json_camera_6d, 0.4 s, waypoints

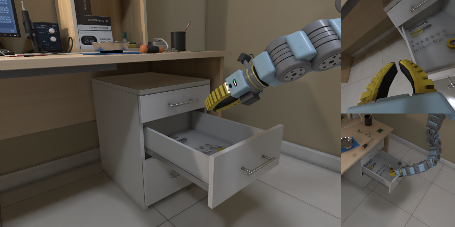R 116 -20 625, -61 44 65, 76 11 64, 9. Base. Camera 446, -2 -96 -28
{"arm": {"position": [0.116, -0.020, 0.625], "rotation": [-0.214, -0.889, 0.405, 0.760, 0.109, 0.641], "gripper": 0.009}, "base": [0.000, 0.000, 0.000]}

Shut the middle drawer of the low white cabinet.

{"arm": {"position": [0.168, 0.064, 0.619], "rotation": [-0.277, -0.917, 0.287, 0.720, -0.001, 0.694], "gripper": 0.000}, "base": [0.000, 0.000, 0.000]}
